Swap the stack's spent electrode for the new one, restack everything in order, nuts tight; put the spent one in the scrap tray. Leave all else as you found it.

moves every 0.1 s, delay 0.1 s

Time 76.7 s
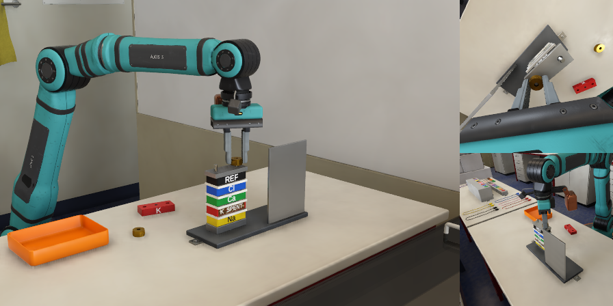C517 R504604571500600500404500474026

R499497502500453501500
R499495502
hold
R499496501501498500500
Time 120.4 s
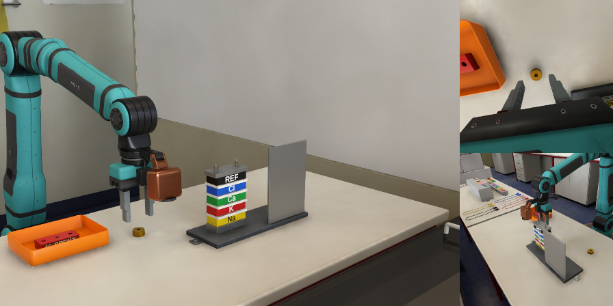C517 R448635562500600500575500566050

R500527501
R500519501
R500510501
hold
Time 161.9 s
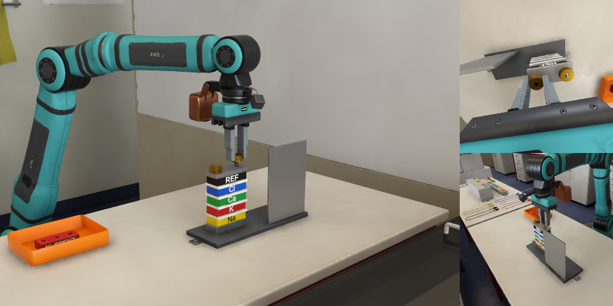C517 R504602572500600500429500430026

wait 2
R500501500
R500504500
R499505501
R499503501500504500500
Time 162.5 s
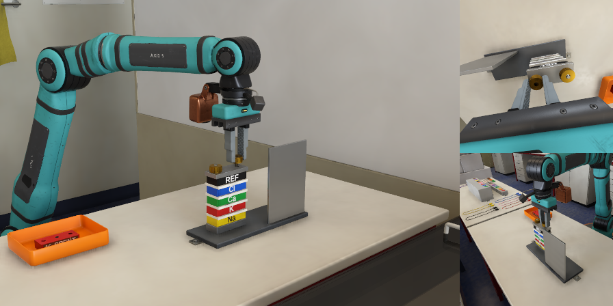C517 R504603571500600500429500430026

R499501501500523500500
R499500501500546500500
R499500501500563500500
R499500501500571500500
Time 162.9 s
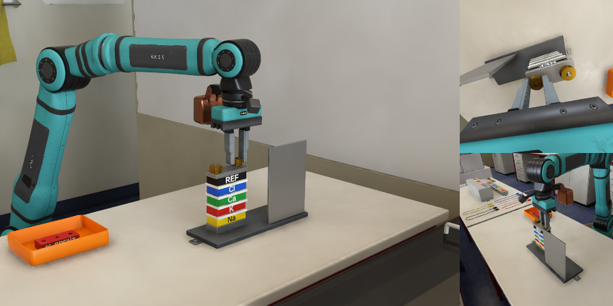C517 R504604571500600500416500446025

R499500501500573500500
R499500501500573500500
R499500501500573500500
R499500501500573500500
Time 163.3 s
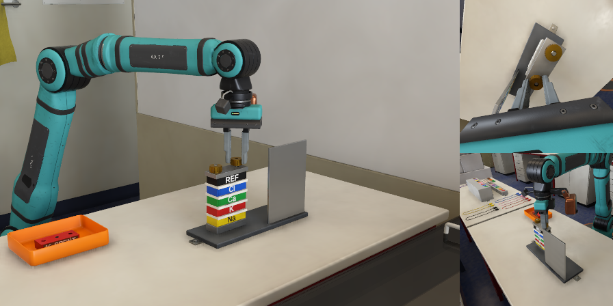C517 R504604571500600500403500524025

R499500501500573500500
R499500501500573500500
R500500501500573500500
R500500501500573500500
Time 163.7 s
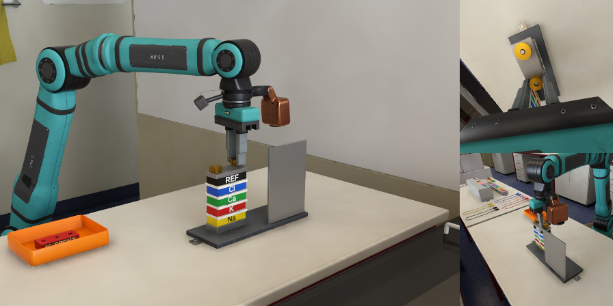C517 R504604571500600500452500588025

R500500501500573500500
R500500501500573500500
R500500501500573500500
R500500501500573500500
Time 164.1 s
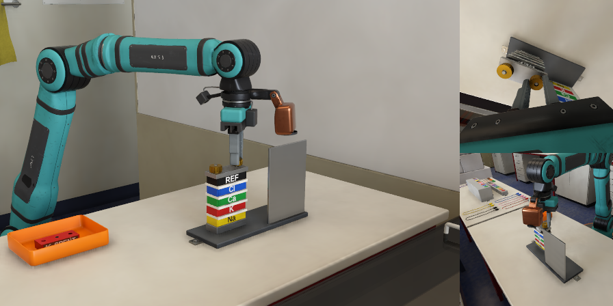C517 R504604571500600500533500594025

R500500501500573500500
R500500501500573500500
R499500501500573500500
R499500500500573500500
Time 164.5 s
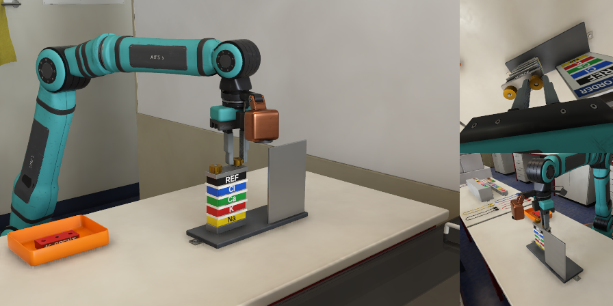C517 R504604572500600500592500539025

R499500500500573500500
R499500500500573500500
R499500501500573500500
R499500501500573500500
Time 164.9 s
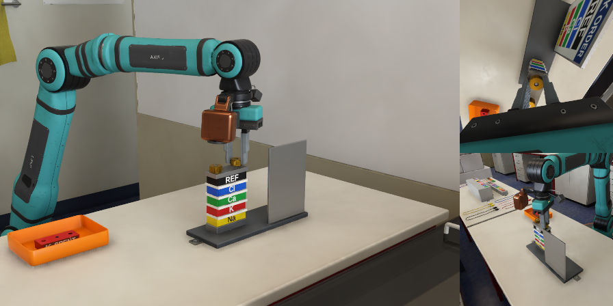C517 R504604572500600500591500458025

R499500501500573500500
R499500501500573500500
R499500501500573500500
R499500501500570500500
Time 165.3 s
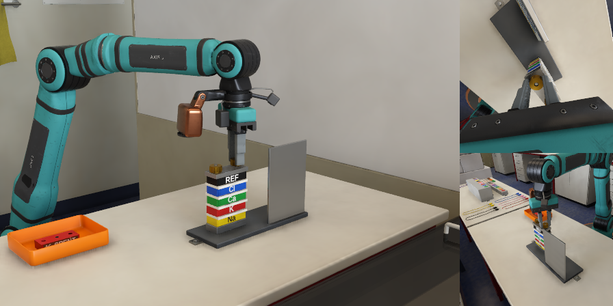C517 R504604571500600500529500404025

R499500501500550500500
R499500501500528500500
hold
hold
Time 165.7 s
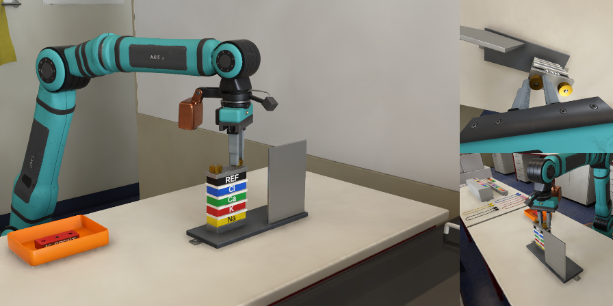C517 R504604571500600500467500406025

hold
hold
R499500501500476500511
R499500501500453500500
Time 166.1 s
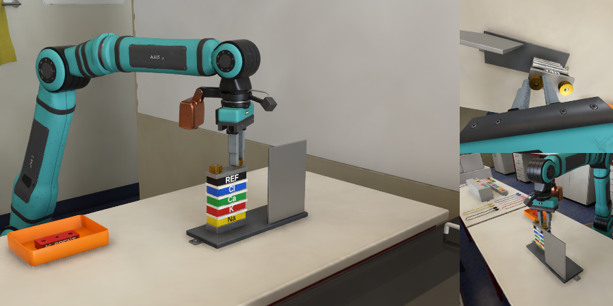C517 R504604571500600500464500407025

R499500501500434500500
R499499501500428500500
R499499501500427500500
R499499501500427500500
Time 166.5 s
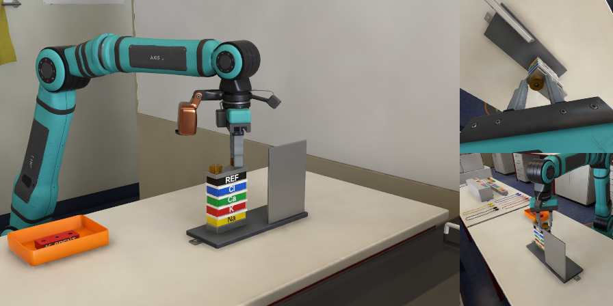C517 R504605572500600500524500403036

R499499501499427500500
R499498501499427500500
R499498501499427500500
R500498501500427500500
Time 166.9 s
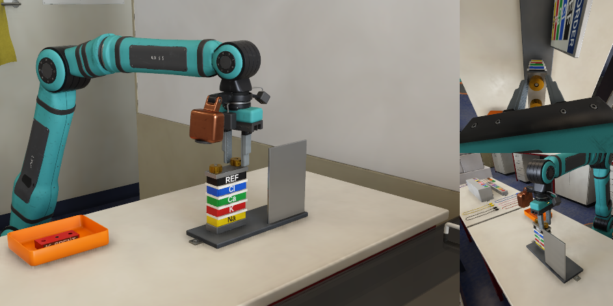C517 R504605572500600500588500453036

R500499500500427499500
R499499500500427499500
R499499500500427499500
R499499501500427500500
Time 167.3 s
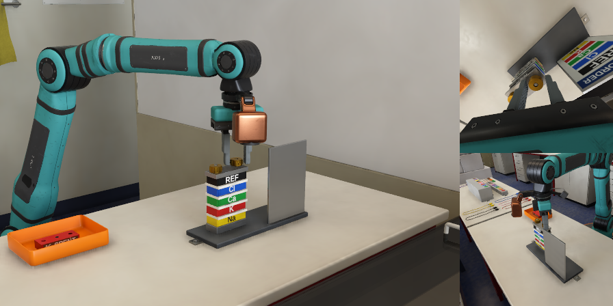C517 R504605571500600500594500534036

R499499501500427500500
R499499501500427500500
R499498501500427500500
R499498501500427500500
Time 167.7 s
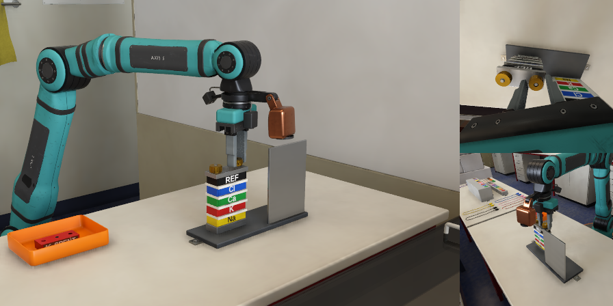C517 R504605572500600500538500592036

R499498501500427500500
R499499500500427500500
R499499500501427500500
R499499500501427500500
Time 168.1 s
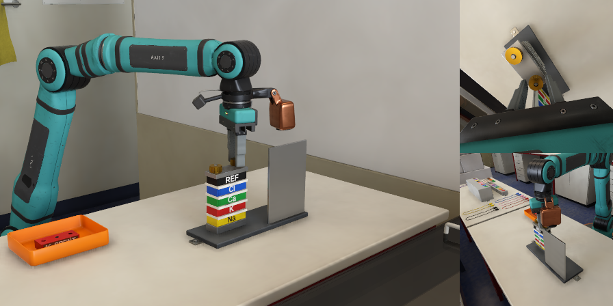C517 R504605572500600500457500590036

R500499501501427500500
R500499501500427500500
R500498501500427500500
R499498501500427500500
